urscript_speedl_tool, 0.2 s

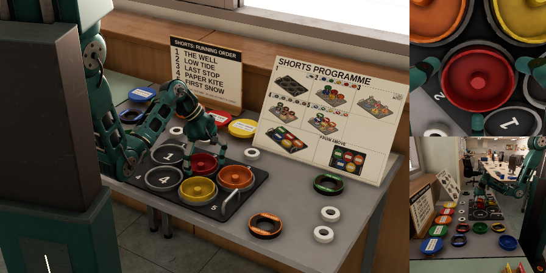R -33 914 1329, 0 100 0, -100 0 6, 107, tips 0 -61 153, 53 31 153, -53 31 153. Base. Camera 954, -1 53 85, 100 2 0

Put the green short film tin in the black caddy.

speedl(in_tool([0.001, 0.001, -0.073, 0.00, 0.00, 0.00]), a=5)
rq_move(69)
set_thumb([0.000, 0.000, 0.000])
set_index([0.000, 0.000, 0.000])
set_middle([0.000, 0.000, 0.000])
set_base([0.000, 0.000, 0.00])
